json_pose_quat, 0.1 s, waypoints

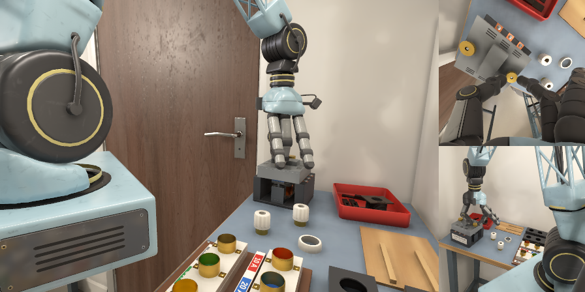R 548 37 133, -2 -2 -100, -51 -86 3, 19, tips 0 -22 175, 30 119 162, 0 20 178, -30 118 163. Camera 88 -397 264, 53 83 -17, 84 -54 0
{"arm": {"position": [0.548, 0.037, 0.133], "rotation": [0.014, 0.964, -0.265, -0.005], "gripper": 0.019, "thumb": [0.000, -0.022, 0.175], "index": [0.030, 0.119, 0.162], "middle": [0.000, 0.020, 0.178], "ring": [-0.030, 0.118, 0.163]}}

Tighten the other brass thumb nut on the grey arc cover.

{"arm": {"position": [0.549, 0.037, 0.132], "rotation": [0.015, 0.964, -0.266, -0.005], "gripper": 0.021, "thumb": [0.000, -0.023, 0.175], "index": [0.030, 0.120, 0.162], "middle": [0.000, 0.022, 0.178], "ring": [-0.030, 0.117, 0.163]}}
